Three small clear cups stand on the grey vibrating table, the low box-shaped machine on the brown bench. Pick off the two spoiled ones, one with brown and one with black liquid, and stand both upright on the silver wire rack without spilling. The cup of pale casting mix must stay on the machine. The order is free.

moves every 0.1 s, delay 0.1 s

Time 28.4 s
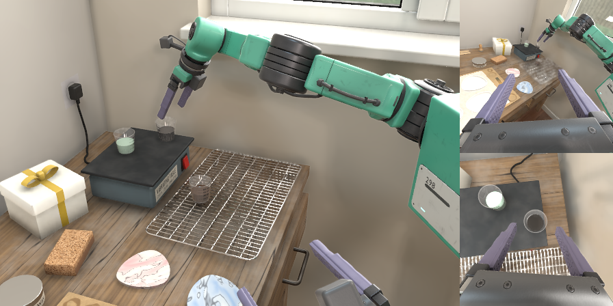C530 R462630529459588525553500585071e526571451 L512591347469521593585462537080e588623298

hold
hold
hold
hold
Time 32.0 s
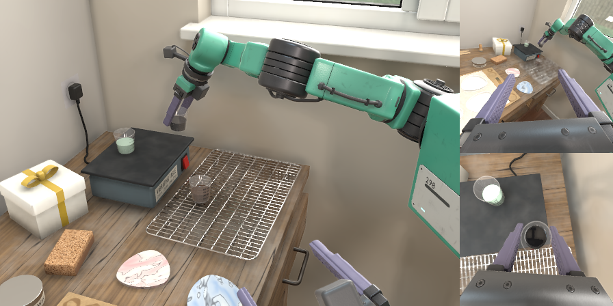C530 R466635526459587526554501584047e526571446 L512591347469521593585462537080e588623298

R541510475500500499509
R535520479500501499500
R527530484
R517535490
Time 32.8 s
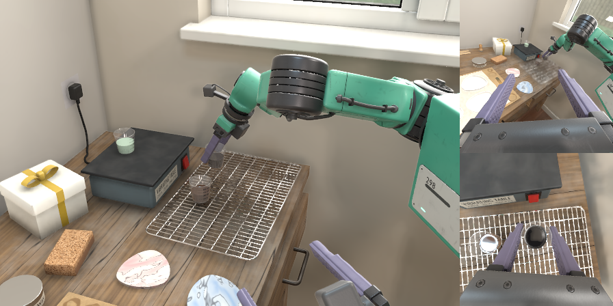C530 R487655513460588526554500584048e527573430 L512591346469521593585462537080e588623298

R501516500
R501510499
R501506500
hold
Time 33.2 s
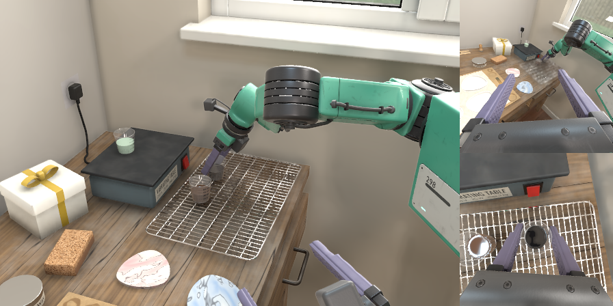C530 R487662513460588527555500583048e525578431 L512591346469521593585462537080e588623298

hold
hold
hold
R501501500
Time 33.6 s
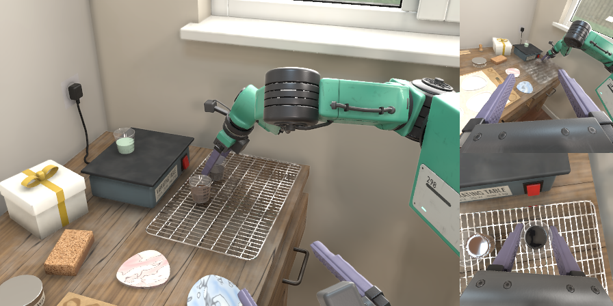C530 R487663513460588527555500584048e525578431 L513591346469521593585462537080e588623298

hold
hold
hold
hold
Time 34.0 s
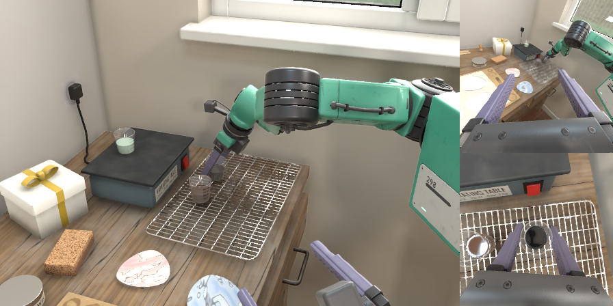C530 R487663513460588527555500583048e525578431 L513591346469521593585462537080e588623298

hold
hold
hold
R501501500499500500524
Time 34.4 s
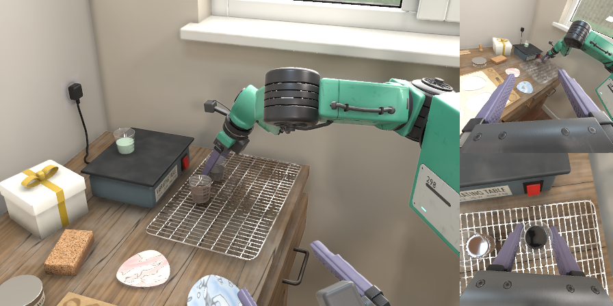C530 R487663513460588527555500583048e525578431 L513591346469521593585462537080e588623298

hold
R501500500500500500500
hold
hold
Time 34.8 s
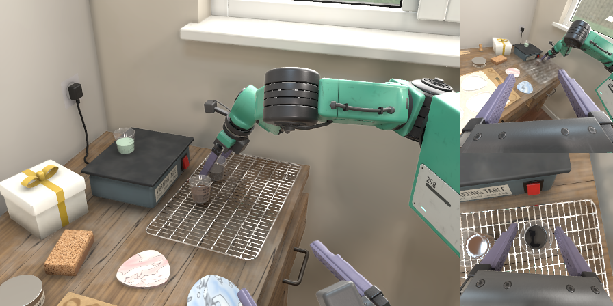C530 R487663513460588526555500584072e525579431 L512591346469521593585462537080e588623298

hold
R501497500
R501492500
R501483500
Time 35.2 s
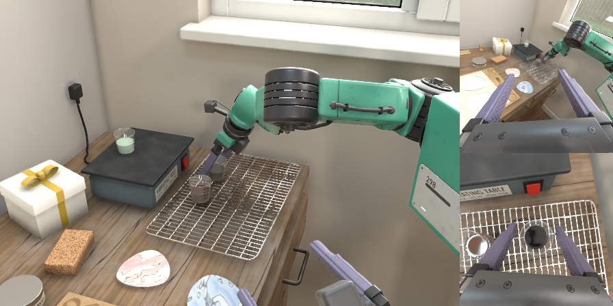C530 R487663513460588526555500584072e525578431 L512591346469521593585462537080e588623298

R501473500
R503465499500500500508e508477496
R504461498
R505463497
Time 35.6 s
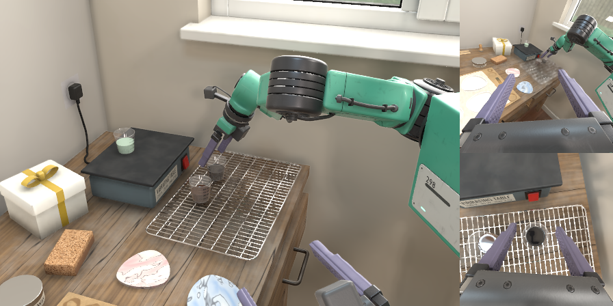C530 R488652512460588527555500584072e527571429 L512591347469521593585462537080e588623298

R505469497
R505477498
R503486499
R501493500
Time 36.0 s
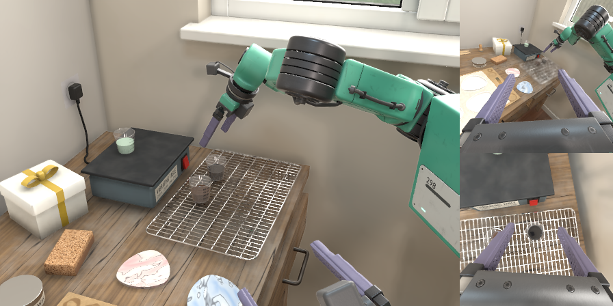C530 R490638511460588527555500583080e531564426 L513591346469521593585462537080e588623298

R501497500
hold
hold
hold
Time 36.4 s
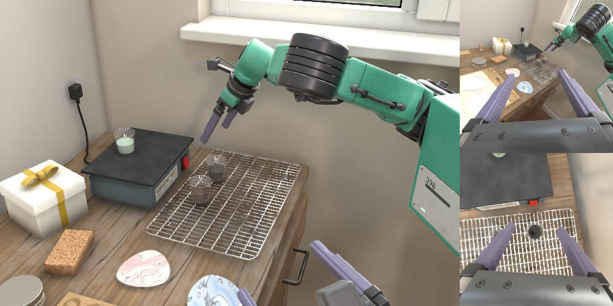C530 R490637511460588526555500583080e532563426 L512591347469521593585462537080e588623298

hold
hold
hold
hold
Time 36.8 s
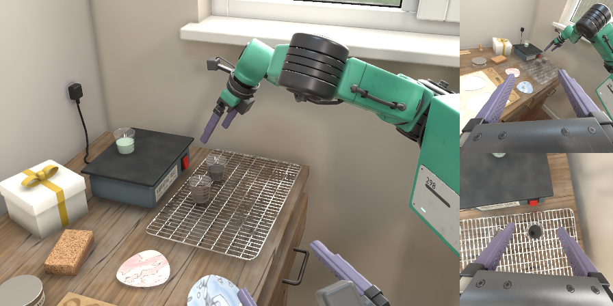C530 R490637511460588526555500583080e532563426 L512591346469521593585462537080e588623298

hold
hold
hold
hold
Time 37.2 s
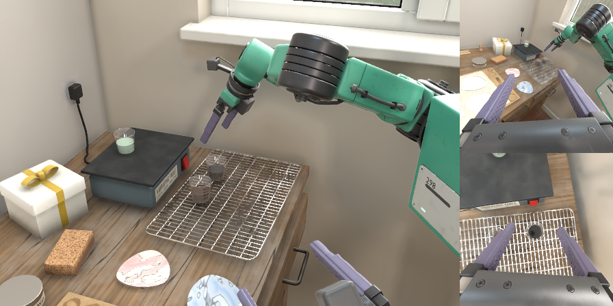C530 R490637511460588526555500583080e532563426 L512591346469521593585462537080e588623298

hold
hold
hold
hold
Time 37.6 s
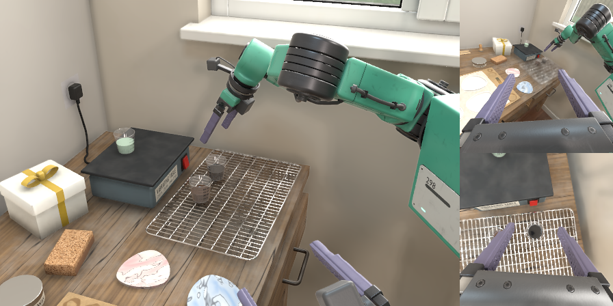C530 R490637511460588526555500583080e532563426 L512591346469521593585462537080e588623298

hold
hold
hold
hold
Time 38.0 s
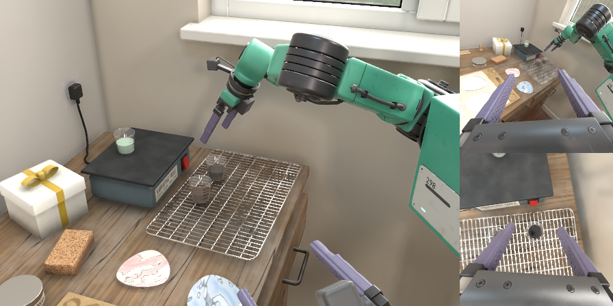C530 R490637511460588526555500583080e532563426 L512591346469521593585462537080e588623298

done
